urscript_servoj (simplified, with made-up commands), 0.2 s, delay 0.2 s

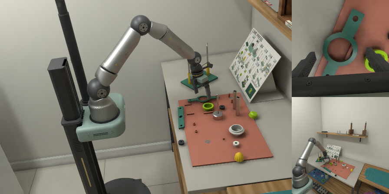R joints -22 40 -8 99 -5 35 -9, 589 126 49, 14 -10 -98, 47 -87 15, 102. Torso joints 550. Base. Camera 310 -1445 1086, -2 84 -54, 99 -6 -13
servoj([-0.3784, 0.7052, -0.1356, 1.7286, -0.0827, 0.6032, -0.1530])
rq_move(18)
set_torso([0.550])
set_base([0.000, 0.000, 0.0000])

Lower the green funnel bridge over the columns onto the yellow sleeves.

servoj([-0.3690, 0.7538, -0.1323, 1.7279, -0.0825, 0.5506, -0.1536])
